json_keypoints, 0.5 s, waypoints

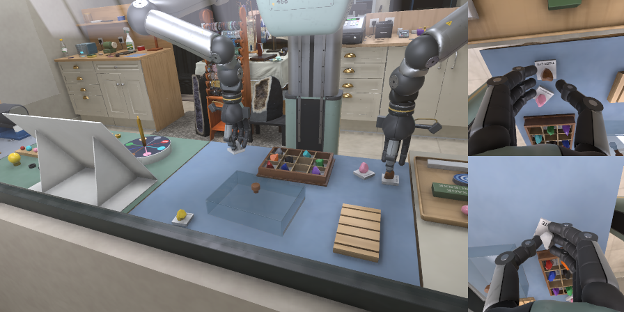R 341 -162 886, -1 -2 -100, -99 12 1, 15, tips 0 -15 144, 23 13 145, 0 18 147, -23 13 145. L 307 305 863, 0 -1 -100, 99 -17 0, 32, tips 0 25 145, 23 -23 147, 0 -24 147, -23 -23 146. Base. Camera 1168 245 1310, -80 -40 -45, -41 91 -9
{"right": {"points": [342.4, -159.8, 1006.3, 358.8, -163.9, 886.2, 324.0, -159.8, 886.4], "thumb": [0.0, -14.7, 143.9], "index": [23.0, 12.5, 145.3], "middle": [0.0, 18.0, 146.9], "ring": [-23.0, 12.5, 145.3]}, "left": {"points": [307.6, 306.6, 983.3, 333.1, 300.7, 863.3, 281.8, 309.7, 863.3], "thumb": [0.0, 25.4, 144.8], "index": [23.0, -23.1, 146.8], "middle": [0.0, -24.4, 146.9], "ring": [-23.0, -23.2, 146.4]}, "base": [0.0, 0.0, 0.000]}

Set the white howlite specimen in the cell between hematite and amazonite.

{"right": {"points": [287.2, -41.9, 1005.2, 289.8, -50.7, 885.1, 276.7, -35.0, 885.4], "thumb": [0.0, -9.2, 142.0], "index": [23.0, 12.4, 145.3], "middle": [0.0, 9.9, 144.5], "ring": [-23.0, 12.4, 145.3]}, "left": {"points": [307.7, 307.2, 983.1, 333.3, 301.3, 863.1, 281.7, 310.3, 863.1], "thumb": [0.0, 25.1, 144.7], "index": [23.0, -23.5, 146.9], "middle": [0.0, -24.6, 147.1], "ring": [-23.0, -23.5, 146.5]}, "base": [-0.1, 0.0, 0.000]}
